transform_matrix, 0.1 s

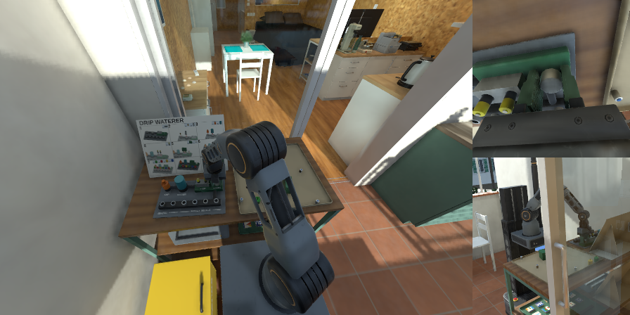R 469 197 48, 0 0 -100, -6 -100 0, 28. Base. Head -7 47. Camera 19 157 693, 68 -8 -73, -12 -99 0
matrix: 0.998 -0.059 0.003 0.469 -0.059 -0.998 -0.002 0.197 0.003 0.001 -1.000 0.048; gripper: 0.028
base: 0.000 0.000 0.000
head: -0.123 0.819

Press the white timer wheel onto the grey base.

matrix: 0.998 -0.059 0.004 0.469 -0.059 -0.998 -0.001 0.197 0.004 0.001 -1.000 0.043; gripper: 0.000
